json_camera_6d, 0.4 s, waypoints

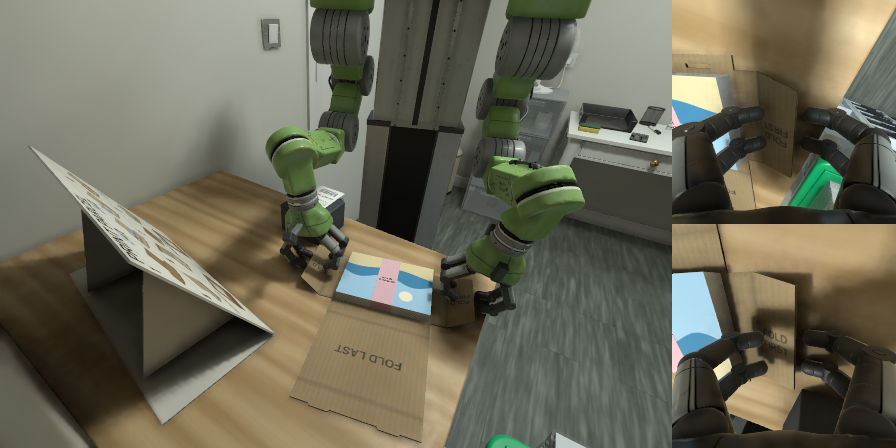R -38 88 685, 16 85 51, -94 -2 34, 37, tips 18 -27 130, 18 27 131, -18 27 130, -18 -27 130. L 251 148 614, -24 76 61, 92 37 -11, 38, tips 18 27 131, 18 -27 131, -18 -27 131, -18 27 130. Base. Camera 468, 3 -82 -56
{"right": {"position": [-0.038, 0.088, 0.685], "rotation": [-0.302, 0.533, -0.790, -0.939, -0.025, 0.343], "gripper": 0.037, "thumb": [0.018, -0.027, 0.130], "index": [0.018, 0.027, 0.131], "middle": [-0.018, 0.027, 0.130], "ring": [-0.018, -0.027, 0.130]}, "left": {"position": [0.251, 0.148, 0.614], "rotation": [0.305, -0.533, 0.789, 0.922, 0.371, -0.106], "gripper": 0.038, "thumb": [0.018, 0.027, 0.131], "index": [0.018, -0.027, 0.131], "middle": [-0.018, -0.027, 0.131], "ring": [-0.018, 0.027, 0.130]}, "base": [0.000, 0.000, 0.000]}

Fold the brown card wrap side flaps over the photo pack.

{"right": {"position": [-0.036, 0.089, 0.685], "rotation": [-0.303, 0.531, -0.791, -0.938, -0.019, 0.346], "gripper": 0.037, "thumb": [0.018, -0.027, 0.130], "index": [0.018, 0.027, 0.130], "middle": [-0.018, 0.027, 0.130], "ring": [-0.018, -0.026, 0.130]}, "left": {"position": [0.249, 0.149, 0.616], "rotation": [0.304, -0.532, 0.791, 0.922, 0.373, -0.104], "gripper": 0.038, "thumb": [0.018, 0.026, 0.131], "index": [0.018, -0.027, 0.131], "middle": [-0.018, -0.027, 0.131], "ring": [-0.018, 0.027, 0.131]}, "base": [0.000, 0.000, 0.000]}
